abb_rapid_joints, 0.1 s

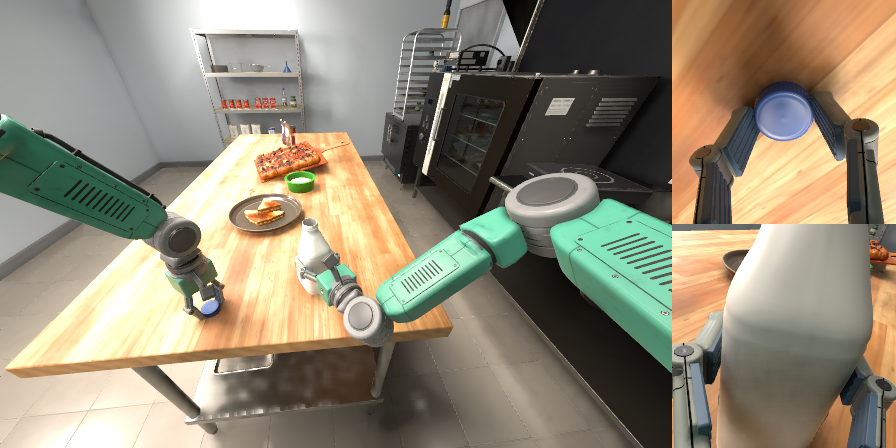R joints 90 18 54 115 -20 76 122, 545 -6 93, 90 42 -8, 43 -91 0, 70. L joints 128 11 16 105 -40 -31 90, 491 249 17, 0 0 -100, -80 60 0, 40. Torso joints 384. Base. Camera 131 -10 485, 81 -10 -58, -12 -99 0
T_ROB_R: MoveAbsJ [90.2,18.1,54.1,115.2,-20.4,76.5,121.9], vmax, fine, tool0;
T_ROB_R: g_MoveTo 70.2;
T_ROB_L: MoveAbsJ [128.0,10.7,15.8,105.2,-39.8,-30.7,90.5], vmax, fine, tool0;
T_ROB_L: g_MoveTo 40.2;
Set_torso [384.4];
Set_base [0.0,0.0,0.0];

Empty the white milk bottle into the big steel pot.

T_ROB_R: MoveAbsJ [90.3,18.2,54.2,115.3,-19.9,76.2,122.0], vmax, fine, tool0;
T_ROB_R: g_MoveTo 60.6;
T_ROB_L: MoveAbsJ [127.8,10.7,15.7,105.3,-39.9,-30.4,90.6], vmax, fine, tool0;
T_ROB_L: g_MoveTo 30.6;
